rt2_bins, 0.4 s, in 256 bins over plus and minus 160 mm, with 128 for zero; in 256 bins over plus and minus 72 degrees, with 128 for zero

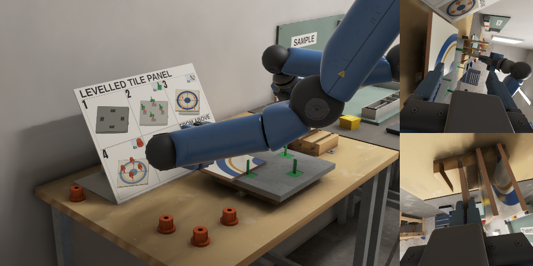R 526 -156 145, 1 -65 -76, 100 -1 2, 9. L 534 238 141, 25 -93 -26, -1 -27 96, 78. Base. Camera -206 1079 579, 64 -69 -34, -74 -68 0

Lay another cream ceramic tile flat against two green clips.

0 131 139 169 168 115 118 254 128 128 128 128 128 128 44 128 128 128
